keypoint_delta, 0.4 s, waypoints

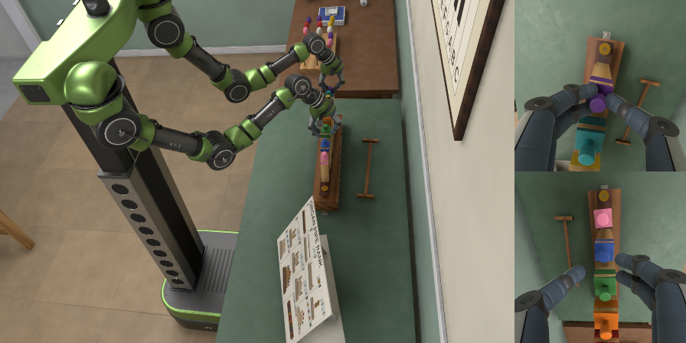R 84 1148 1138, 6 100 0, -99 6 12, 34, tips 0 -26 145, 12 25 147, -12 25 147. L 136 1211 1447, -5 100 1, 99 5 -9, 9, tips 0 14 144, 12 -11 144, -12 -12 144. Base. Camera 1481, -11 76 64, 99 14 0

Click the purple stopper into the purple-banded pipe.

R500500500504499500495499501t500500500i500500500m500500500 L498491500526501497474498502t500512501i500485502m500485502 B500500500
